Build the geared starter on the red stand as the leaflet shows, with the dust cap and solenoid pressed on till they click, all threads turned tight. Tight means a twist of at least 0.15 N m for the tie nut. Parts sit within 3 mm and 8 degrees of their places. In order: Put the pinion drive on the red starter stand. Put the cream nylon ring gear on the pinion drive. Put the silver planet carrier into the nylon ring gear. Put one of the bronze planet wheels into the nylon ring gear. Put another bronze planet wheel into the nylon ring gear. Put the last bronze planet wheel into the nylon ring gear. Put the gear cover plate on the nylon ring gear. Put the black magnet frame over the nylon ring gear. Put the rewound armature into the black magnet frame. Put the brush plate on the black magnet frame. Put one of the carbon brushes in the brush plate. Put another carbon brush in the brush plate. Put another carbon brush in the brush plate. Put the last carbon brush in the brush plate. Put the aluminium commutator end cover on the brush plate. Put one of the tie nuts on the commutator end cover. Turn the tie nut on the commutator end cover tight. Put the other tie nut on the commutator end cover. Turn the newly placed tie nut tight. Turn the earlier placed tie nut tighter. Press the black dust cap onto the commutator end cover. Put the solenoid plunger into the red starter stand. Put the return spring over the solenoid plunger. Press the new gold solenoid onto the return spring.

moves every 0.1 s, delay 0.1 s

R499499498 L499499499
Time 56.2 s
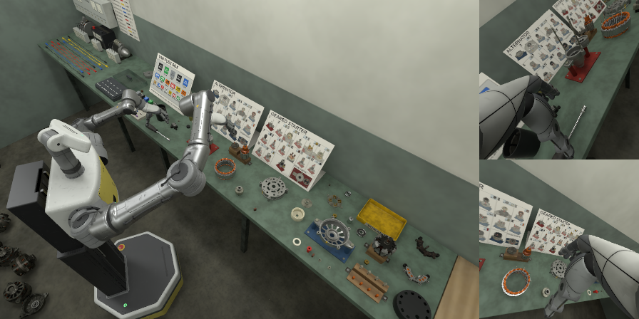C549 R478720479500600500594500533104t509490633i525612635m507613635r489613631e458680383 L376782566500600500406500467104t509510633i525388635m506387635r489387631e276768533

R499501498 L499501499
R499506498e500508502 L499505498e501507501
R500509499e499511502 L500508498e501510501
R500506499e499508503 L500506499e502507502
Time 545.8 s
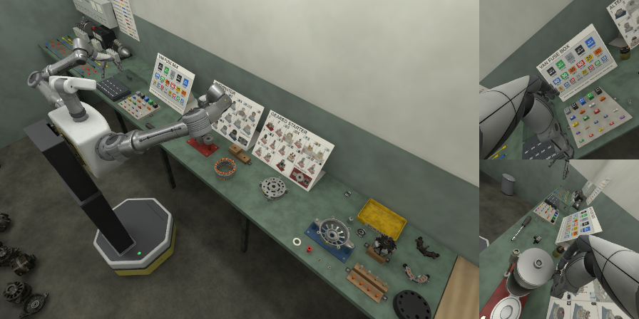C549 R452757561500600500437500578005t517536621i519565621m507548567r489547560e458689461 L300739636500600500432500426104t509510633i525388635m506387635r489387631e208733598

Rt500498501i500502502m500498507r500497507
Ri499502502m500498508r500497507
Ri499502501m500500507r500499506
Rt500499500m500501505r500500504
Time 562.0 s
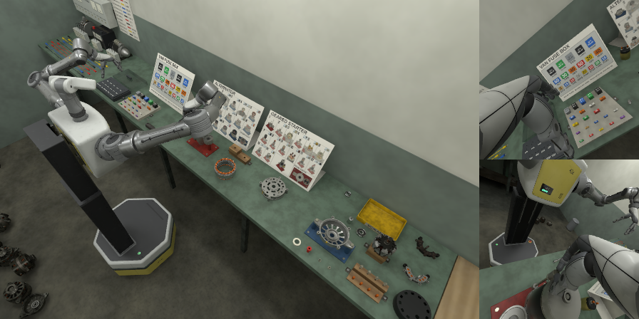C549 R436758545500600500400500509000t518538622i519560623m507549567r489547560e460693464 L299739636500600500432500426104t509510633i525388635m506387635r489387631e208732598

R501508494500518501500t504531485
R501508494501518501500t504532485
R500508494500517500500t504532485
R500508495500517500500t504532485
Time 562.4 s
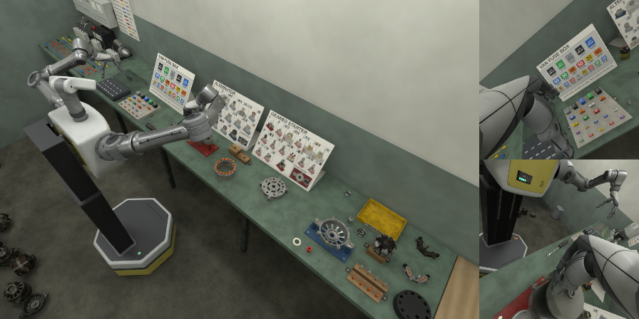C549 R436758545500600500407500537000t518538622i519560623m507549567r489547560e459690455 L299739636500600500432500426104t509510633i525388635m506387635r489387631e208733598

R500508495500518500500t504532484
R500507495500517501500t504532484
R500503495500510501500t504532484
R500499495t503525489i504480488
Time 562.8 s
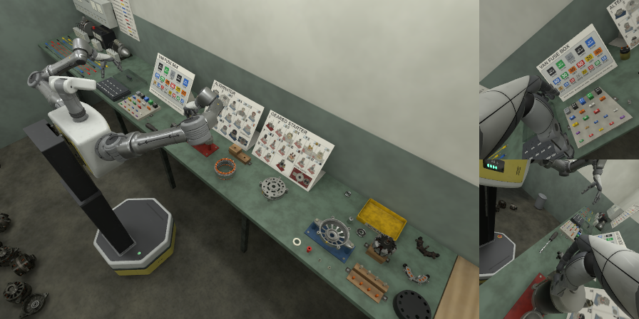C549 R436758545500600500417500556000t518538622i519560623m507549567r489547560e458690450 L299739636500600500432500426104t509510633i525388635m506387635r489387631e208733598

R499498495t501508497i502493496
Rt500499499i500500499
Rt500498499
Ri499500500
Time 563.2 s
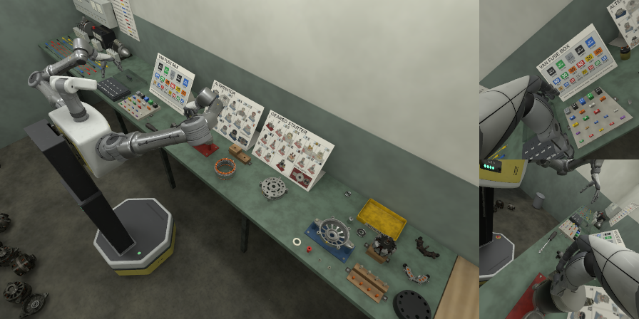C549 R436757544500600500418500557002t517537622i519561623m507549567r489547560e458689449 L300739636500600500432500426104t509510633i525388635m506387635r489387631e208733598

Rt500498500i500501500
R501500500t500497500i500503500
Rt499496500i499504499
Rt500498500
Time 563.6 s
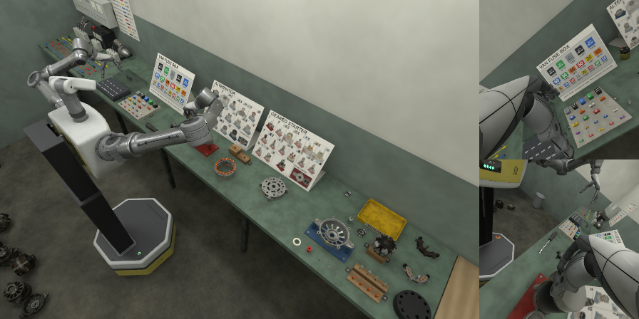C549 R436757544500600500418500557005t517535622i519563623m507549567r489547560e458689449 L300739636500600500432500426104t509510633i525388635m506387635r489387631e208733598

Rt500499500i500503500m500499505r500498505
Ri500503501m500499506r500497507
Rm500500506r500497507
Rm500500507r500499506
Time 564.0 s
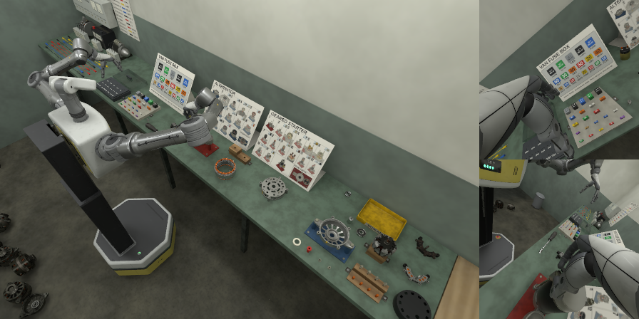C549 R436757544500600500418500557008t517533622i519567623m507548573r489544566e458689449 L300739636500600500432500426104t509510633i525388635m506387635r489387631e208733598

Rm500500506
Rm500499505
R500499499500499500500m500500502r500500501
R500498499500493500500
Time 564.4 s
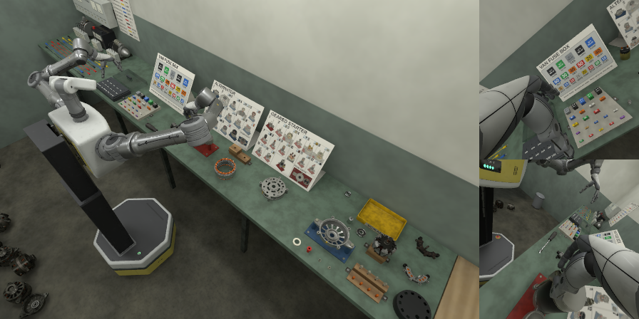C549 R436757544500600500417500556008t517533622i519568623m507547580r489544571e458689449 L300739636500600500432500426104t509510633i525388635m506387635r489387631e208733598

R500497499501486500500
R500498499500484500500
R500499499500486500500
R499500499500491500500
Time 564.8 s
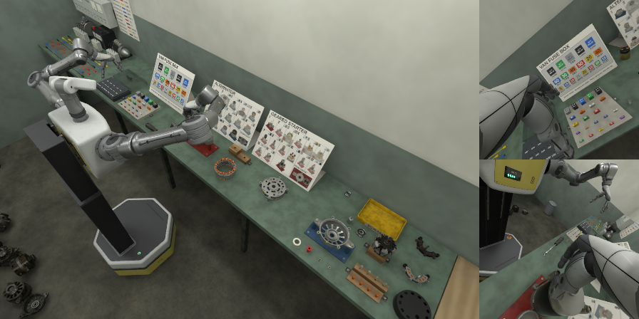C549 R436756544500600500408500540008t517533622i519568623m507547580r489544571e459690453 L300739636500600500432500426104t509510633i525388635m506387635r489387631e208733598

R499500498
hold
hold
R501501498
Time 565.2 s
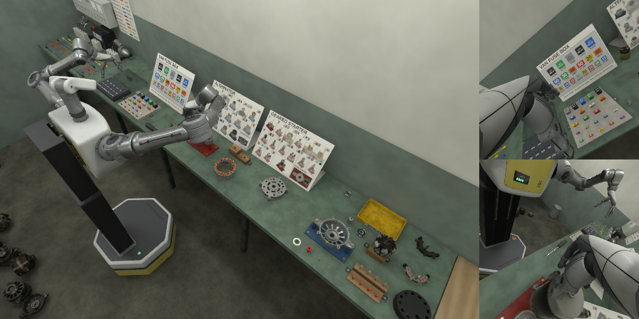C549 R436757544500600500406500535008t517533622i519568623m507547580r489544571e459691455 L300739636500600500432500426104t509510633i525388635m506387635r489387631e208733598

R501502498t500501500i499499500
Rt501505500i500496500
hold
Rt501505500i501496500
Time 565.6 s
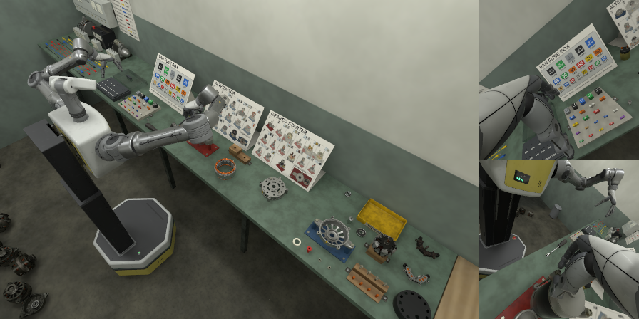C549 R436757544500600500406500535003t517537622i519565623m507547580r489544571e459691455 L300739636500600500432500426104t509510633i525388635m506387635r489387631e208733598

Rt501505500i501496500
Rt501505500i500496500
Rt500501500i499500500
Rt501510496i502490495m500500499r500500499
Rt502521490i504480488m500500496r500500497
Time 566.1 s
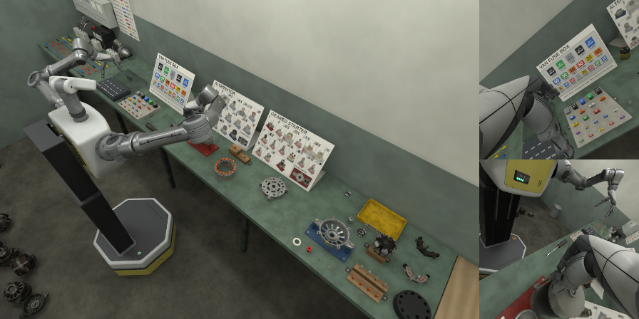C549 R436757544500600500406500535000t518540623i519563624m507547580r489544571e459691455 L300739636500600500432500426104t509510633i525388635m506387635r489387631e208733598

Rt503528485i505474482
Rt503527486i505476484m500500497r500500497
Rt503528485i504475484m500500497r500500497
Rt504528485m500500497r500500497
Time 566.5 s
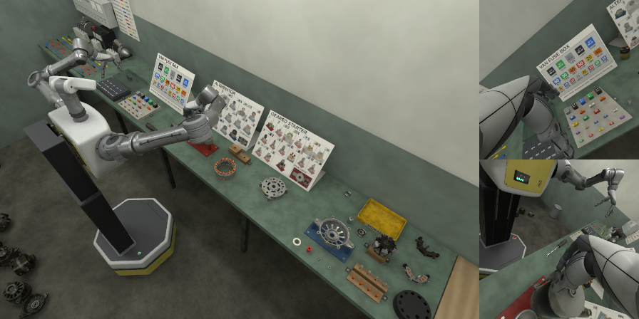C549 R436757544500600500406500535000t518541622i519561623m507547576r489544567e459691455 L300739636500600500432500426104t509510633i525388635m506387635r489387631e208733598

R500505499t503529484m500500497r500500497
R500509498t503529484i505475483m500500497r500501497
R500509498t504529485m500500497r500501497
R500509498499501500500t503528485m500500497
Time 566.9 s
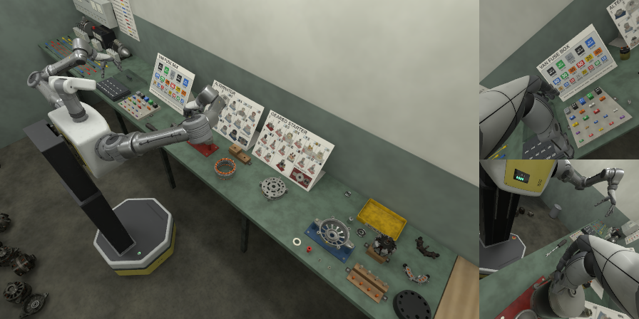C549 R436757544500600501406500535000t518541622i520561622m507547571r489544563e459691455 L299739636500600500432500426104t509510633i525388635m506387635r489387631e208733598

R500508498499507500500t503529486m500501497r500501498
R500508498500514500500t503529486e499498491
R501508498500517500500t503529486r500501499
R501508498500517500500t504529486r500501499
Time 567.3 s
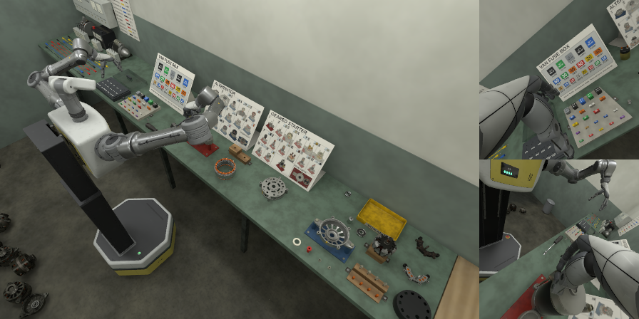C549 R436758544500600500412500548000t518541621i520561622m507548568r489545561e459690452 L299739636500600500432500426104t509510633i525388635m506387635r489387631e208732598

R501508498500517500500t504529486
R501508498500518500500t504529486
R501508498500518500500t504529486
R501508498500518500500t504529486
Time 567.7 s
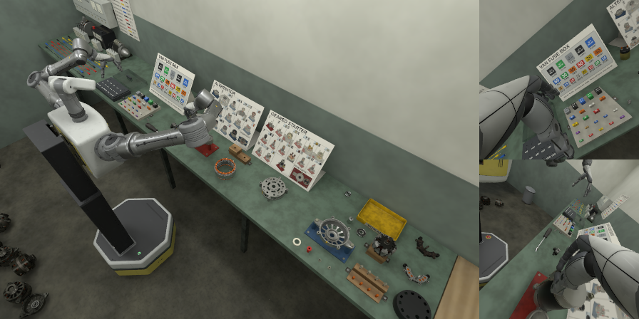C549 R436758544500600500427500568000t518540621i520561622m507548568r489546560e458688447 L299739636500600500432500426104t509510633i525388635m506387635r489387631e208732598

R501508498500518500500t504529486
R501508498500518500500t504529486
R501508499500518500500t504529486
R502507499500517501500t504529486
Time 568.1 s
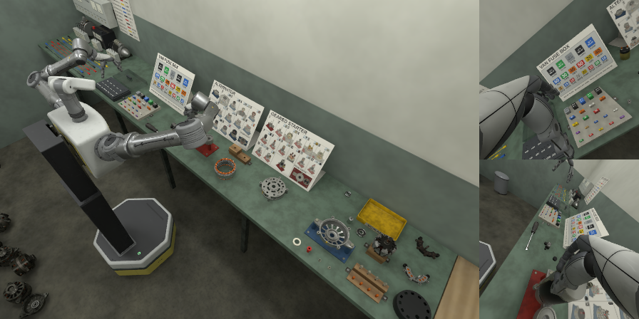C549 R436758543500600501447500585000t518540622i520561622m507548568r489546560e456686442 L299739636500600500432500426104t509510633i525388635m506387635r489387631e208732598

R502503499500511501500t504530486
R502499499499504500500t503523490i503480489
R502499499t501508497i501493496
R502499499t500499499i500500499
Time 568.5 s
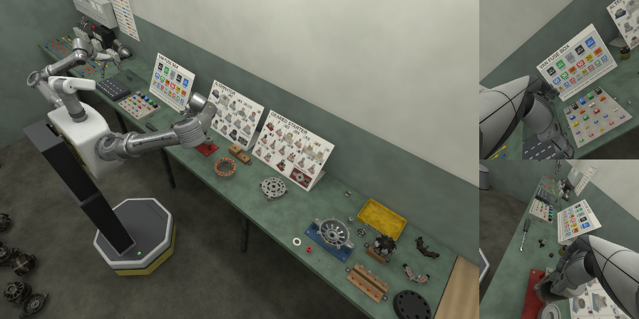C549 R436757543500600499457500591000t518540623i520561623m507548568r489546560e454683440 L299739636500600500432500426104t509510633i525388635m506387635r489387631e208732598

Rt500499499i500501499
Rt500498500
Rt500498500i500501500
Rt500496500i500503500
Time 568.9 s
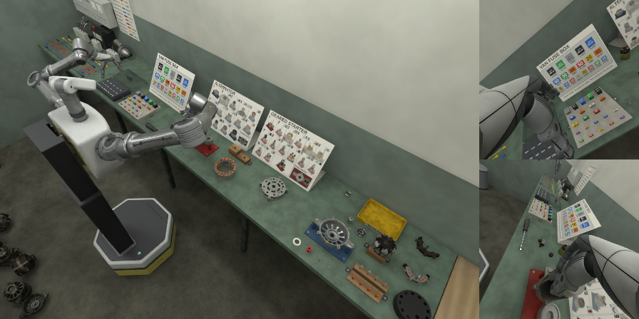C549 R436757543500600500458500591002t518538622i520563623m507548568r489546560e454683440 L300739636500600500432500426104t509510633i525388635m506387635r489387631e208732598

Ri500504500
hold
Rt500499500i499502500m500499504r500499504
Rt500499501i499501501m500499506r500499506
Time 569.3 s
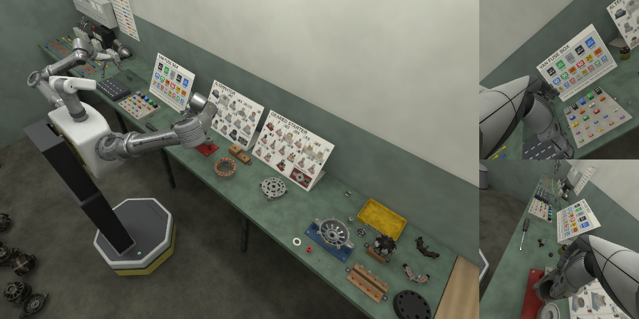C549 R437757543500600500458500591007t517535622i520567623m507548568r489546560e454683440 L300739636500600500432500426104t509510633i525388635m506387635r489387631e208732598

Rt500498500i499501501m500500506r500499506
Ri499501501m499500507r500499506
Rt500499500m499500506r500499505
Rr500499504
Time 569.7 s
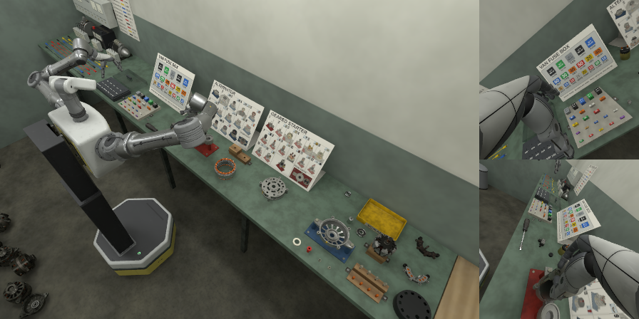C549 R436757543500600500458500591008t517533622i519568624m507547577r489544568e454683440 L300739636500600500432500426104t509510633i525388635m506387635r489387631e208732598

R500499499500499500500m500500502
R499498499501493500500
R499498500501483500500
R500499499500468500500e508512520
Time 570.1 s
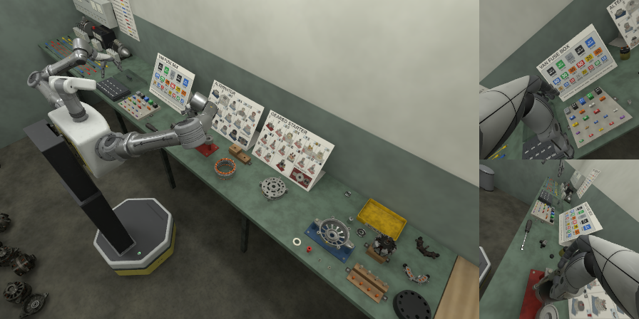C549 R436757543500600500451500587009t517533622i519569624m506547580r489544571e455684440 L300739636500600500432500426104t509510633i525388635m506387635r489387631e208732598

R500499499500459500500
R499499500500471500500
hold
hold
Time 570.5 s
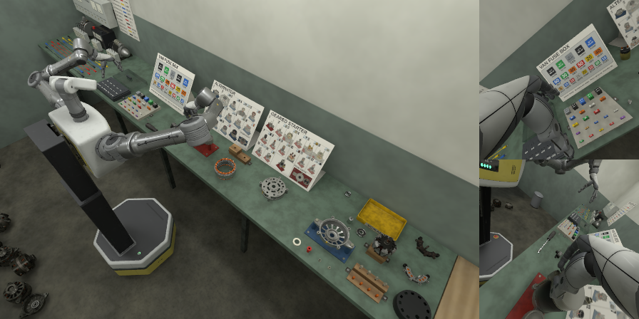C549 R436757544500600500418500557009t517533622i518569624m506547580r489544571e458688448 L300739636500600500432500426104t509510633i525388635m506387635r489387631e208733598

R499499497500500500500
hold
hold
R501501500
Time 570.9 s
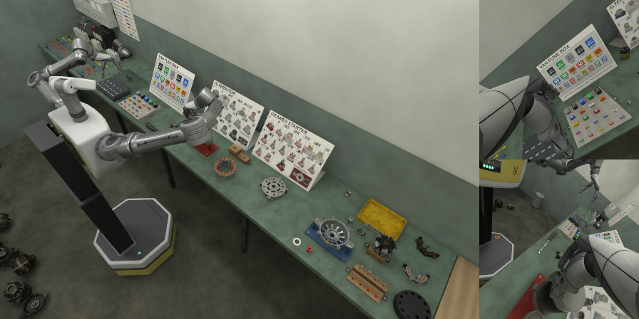C549 R436757544500600500418500557009t517533622i518569624m506547580r489544571e458688449 L300739636500600500432500426104t509510633i525388635m506387635r489387631e208733598

R501502499t500501500i500498500
Rt501505500i500495500
Ri500495500
Rt501505500i501495500
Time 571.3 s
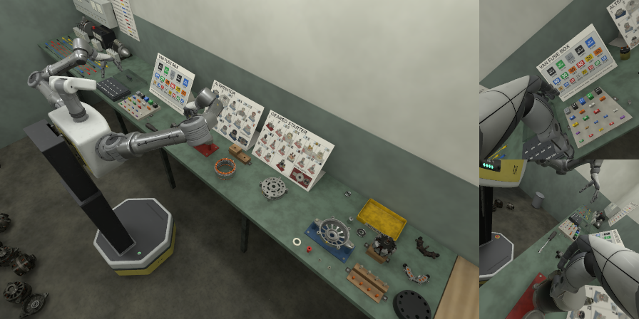C549 R436757544500600500418500557005t517536622i519566624m507547580r489544571e458689449 L300739636500600500432500426104t509510633i525388635m506387635r489387631e208733598

Rt501505500i501495500
Rt501505500i501494500
Rt500504498i500495497
Rt502515493i503484490m500500498r500500497
Rt503525487i505476483m500500496
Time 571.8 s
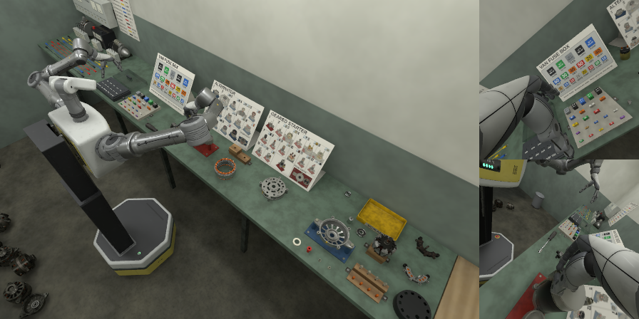C549 R436757544500600500418500557000t518540623i519562625m507547580r489544571e458689449 L300739636500600500432500426104t509510633i525388635m506387635r489387631e208733598

Rt503527486i504474481r500500497
Rt503528486i501475483m500500497r500500497
Rt504528485m500500497r500500497
R501501499t504529485i505476484m500500497r500500497
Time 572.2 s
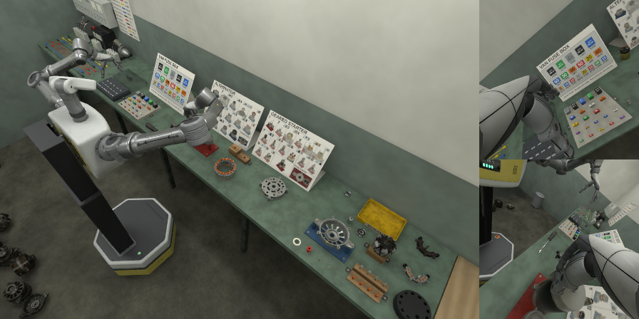C549 R436757544500600500418500557000t518540622i520560623m507547576r489544567e458689449 L299739636500600500432500426104t509510633i525388635m506387635r489387631e208733598

R500505499t504528485m500500497r500501497
R500509498t504528485m500500497r500501497
R501510498t504529485m500500497r500501497
R501509498499501500500t503528486i505475483m500500497
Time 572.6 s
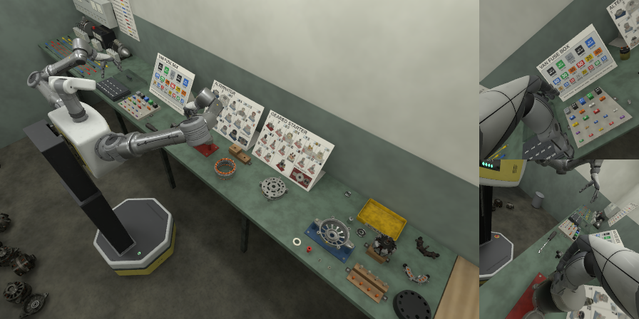C549 R436757544500600501418500557000t518540621i519560622m507547571r489545563e458689449 L299739636500600500432500426104t509510633i525388635m506387635r489387631e208732598

R501509498499507500500t503528486m500501498r500501498
R501509498500514501500t503528486m500501498
R501508498500517501500t503528487i505475484r499501499
R501508498500517500500t503528487
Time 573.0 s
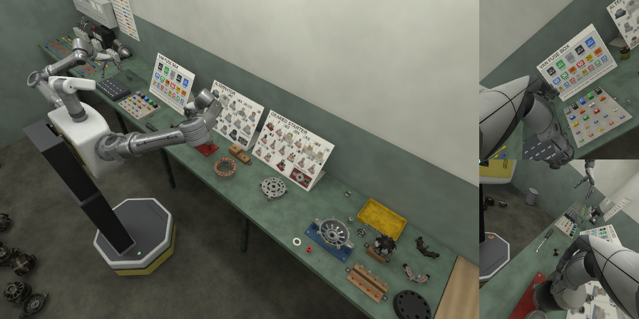C549 R436758544500600501425500566000t518540621i520560622m507548568r489546561e458688447 L299739636500600500432500426104t509510633i525388635m506387635r489387631e208732598

R501508498500517500500t503529487r500501500
R501508498499517500500t504529487
R500508497499518500500t503529486
R500508497500518500500t503529486
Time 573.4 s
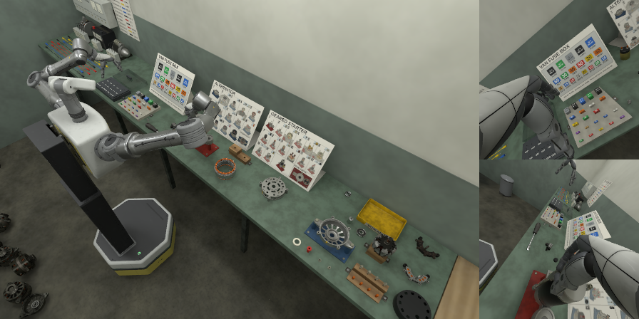C549 R436758544500600500443500582000t518539621i520560622m507548568r489547560e456686443 L299739636500600500432500426104t509510633i525388635m506387635r489387631e208732598

R500508497500518500500t503529486
R500508497500518500500t503529487
R500508497500518500500t503529486
R500507497500516500500t503529486
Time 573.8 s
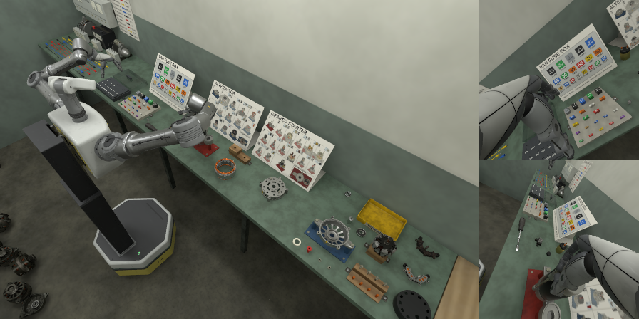C549 R436758544500600501467499594000t518539621i520560622m507548568r489547560e453681440 L299739636500600500432500426104t509510633i525388635m506387635r489387631e208732598

R500503498499510500500t503529486
R500499498t503523491i504481489
Rt501508498i501493497
Rt500500499i501500500
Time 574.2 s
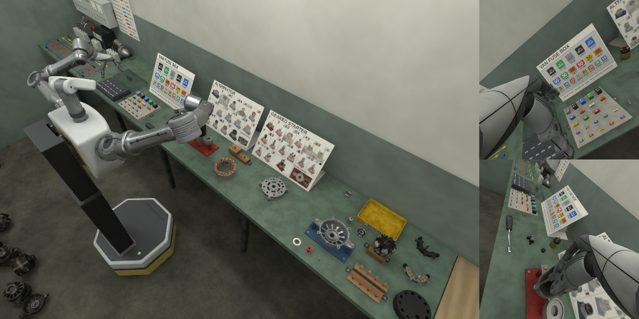C549 R436757544500600500482500598000t518539622i519560622m507548568r489547560e451676440 L300739636500600500432500426104t509510633i525388635m506387635r489387631e208732598

Rt500499499i500501500
R501500498t500498499i500501500
Ri500501500
Rt500497500i500502500
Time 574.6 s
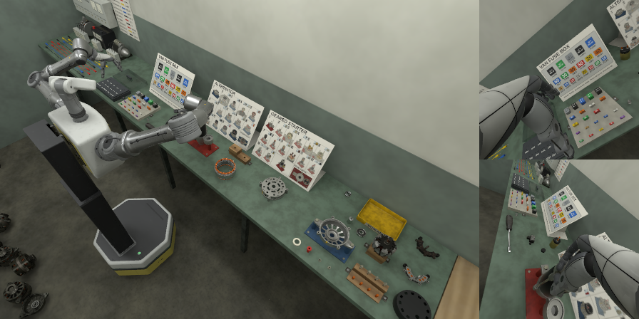C549 R436757544500600500482500598002t518537621i519562623m507548568r489547560e451676440 L300739636500600500432500426104t509510633i525388635m506387635r489387631e208732598

Rt500497500i500503499
hold
Rt500500499
Rt500500501i499502501m500499506r500498505
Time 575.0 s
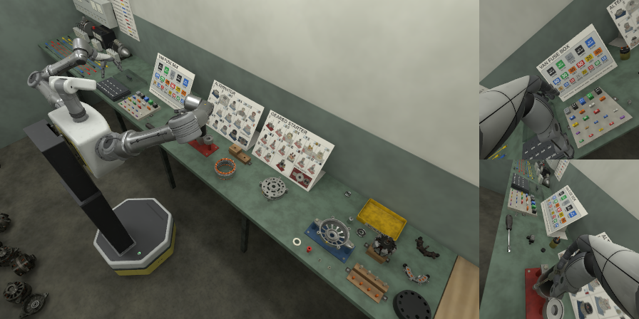C549 R436757544500600500482500598006t517535621i520565622m507548568r489547560e451676440 L300739636500600500432500426104t509510633i525388635m506387635r489387631e208733598

Rt500499501i499503501m500498508r500497507
Rm500498508r500497507
Rm500500506r500499506
Rt500499500m500501504
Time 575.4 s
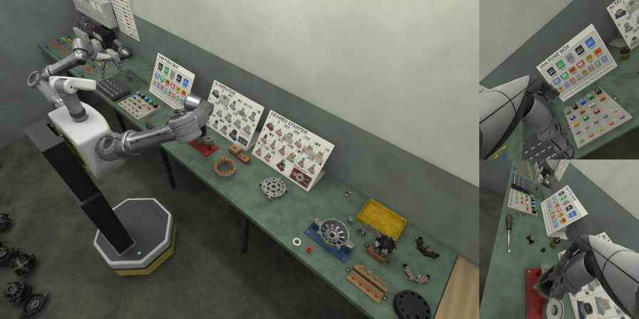C549 R436757544500600500482500598007t517534622i519568623m507546577r489543569e451676440 L300739636500600500432500426104t509510633i525388635m506387635r489387631e208733598

R500499498500499500500
R499498498500493500500m500501502r500500501
R499498499500484500500m500500501
R500498499501472500500
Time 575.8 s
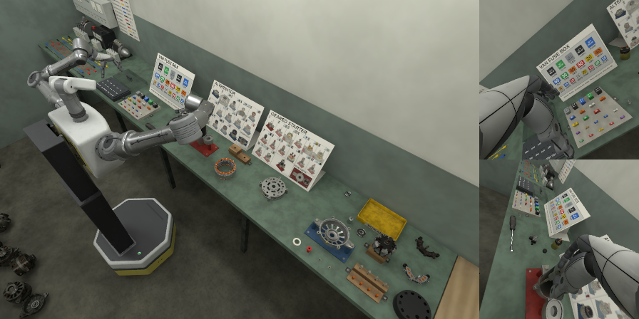C549 R436757543500600500474500597008t517533622i519568623m507547580r489544571e451677439 L299739636500600500432500426104t509510633i525388635m506387635r489387631e208733598

R500499499500462500500e514523514
R500500499500457501500
R499500500500459501500
R499500500500475501500
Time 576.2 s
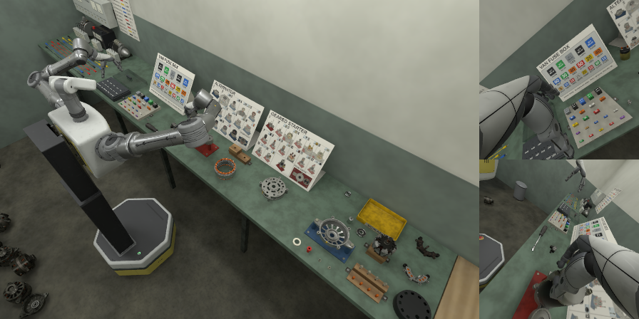C549 R436757543500600500426500567008t517533622i519568623m507547580r489544571e457687444 L300739636500600500432500426104t509510633i525388635m506387635r489387631e208732598

hold
R499499498500499500500
hold
R500500498
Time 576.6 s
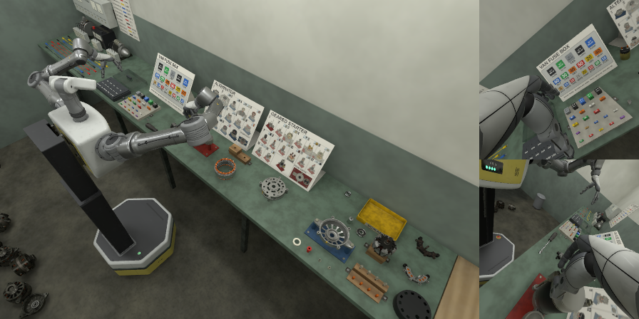C549 R436756544500600500417500556008t517533622i519568623m507547580r489544571e458689449 L300739636500600500432500426104t509510633i525388635m506387635r489387631e208733598

R501501499
R501502499t500501500
R500502498t501504500i500496500
R499500498
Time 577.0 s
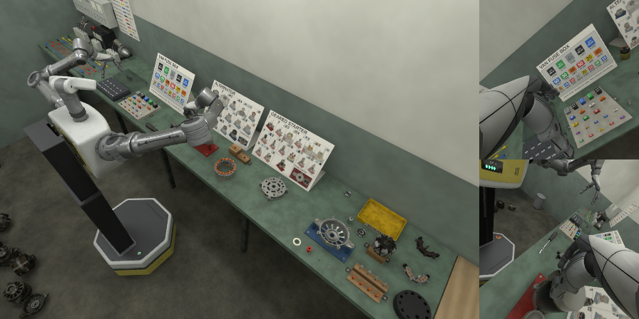C549 R436757544500600500417500556008t517534622i519568623m507547580r489544571e458689449 L300739636500600500432500426104t509510633i525388635m506387635r489387631e208733598

Rt501505500
Rt501504500i501496500
Rt501504500
Rt500500501i500496500
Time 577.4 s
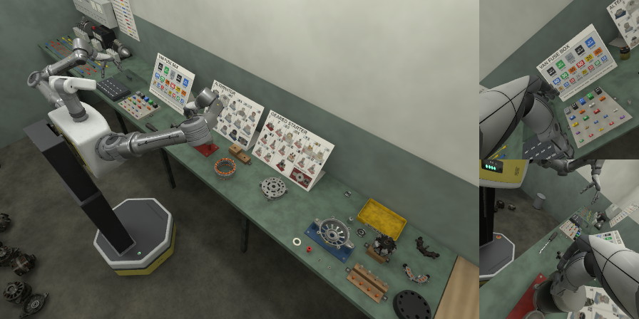C549 R436757544500600500417500556000t518539622i519563623m507547580r489544571e458689449 L300739636500600500432500426104t509510633i525388635m506387635r489387631e208733598

Rt500505498i500496498
Rt501516493i502486492m500500498r500500498
Rt503526487i505477485m500500496r500500497
Rt503528486i505476484r500500497
Rt503528485i505475484m500500497r500500497
R500501498t503528485m500500497r500500497
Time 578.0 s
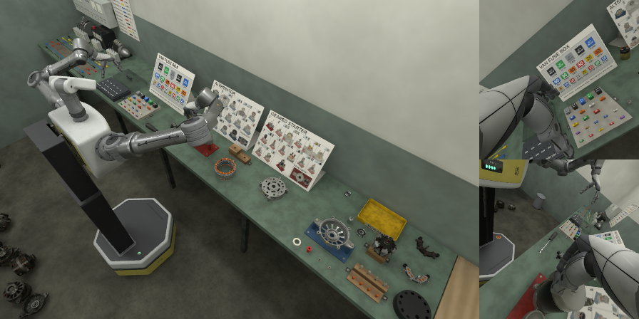C549 R436757544500600500417500556000t518541622i519561622m507547576r489544568e458689449 L300739636500600500432500426104t509510633i525388635m506387635r489387631e208733598

R499505498t503528485i505475484m500500497r500500497
R499509499t503528485m500500497r500501497
R500509498t503528485m500500497r500501497
R500508498500500500500t503528486m500500497r500501497
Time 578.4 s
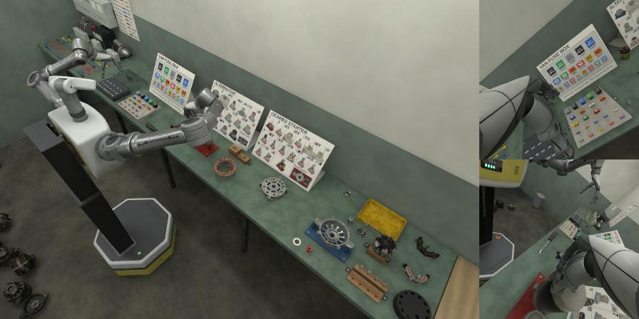C549 R436758544500600500417500556000t518540622i519561622m507547573r489544564e458690449 L299739636500600500432500426104t509510633i525388635m506387635r489387631e208732598

R500508498500506500500t503528486m500500497
R500508498499513500500t503528486m500501498r500501498
R500508498499516500500t503528486m500501498
R500508498500516500500t503528486m500502499r500502499
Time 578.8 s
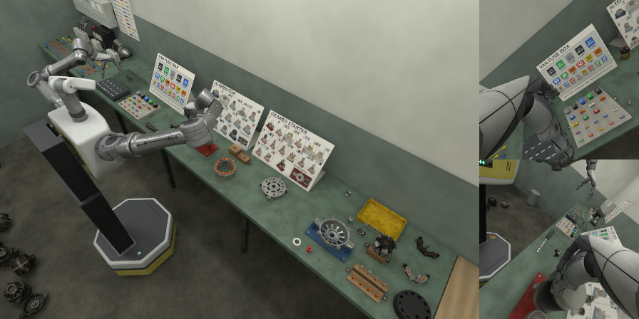C549 R436758544500600500423500564000t518540621i520561622m507547569r489545561e458689447 L299739636500600500432500426104t509510633i525388635m506387635r489387631e208732598

R501508498500516500500t503529486m500501499e496494492
R501508498500516500500t504529486
R501508498500516500500t504529486
R501508498500517500500t504529486
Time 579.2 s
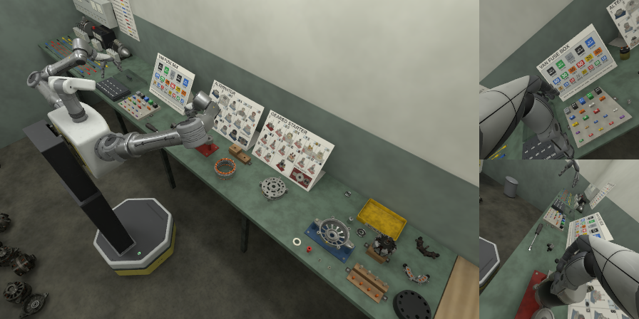C549 R436758544500600501442500582000t518540621i520561622m507549568r489547560e455685442 L299739636500600500432500426104t509510633i525388635m506387635r489387631e208732598

R501508498499517500500t504529486
R501508498499516500500t504529486
R502508499500510501500t504529486
Rt503529486
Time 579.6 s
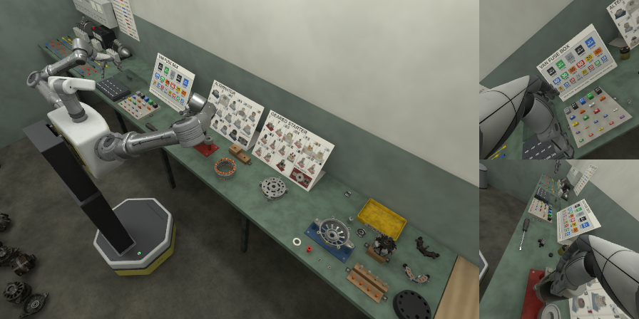C549 R436758543500600500461500592000t518539622i520561622m507549568r489547560e454682440 L299739636500600500432500426104t509510633i525388635m506387635r489387631e208732598

R502508498500501500500t503529486
Rt503529486
Rt503529486
R502507499t503529486
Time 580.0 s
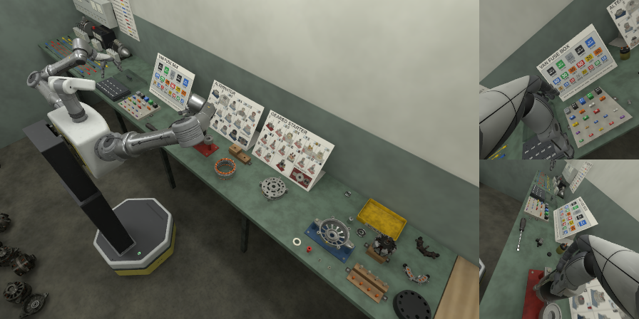C549 R436758543500600501463499593000t518539622i520561622m507549568r489547560e453681440 L299739636500600500432500426104t509510633i525388635m506387635r489387631e208732598

R502503499t503529486
R502499498t502523491i503481489
R502499498t501508497i501493496
Rt500499499i500500499
R502499499i500501499
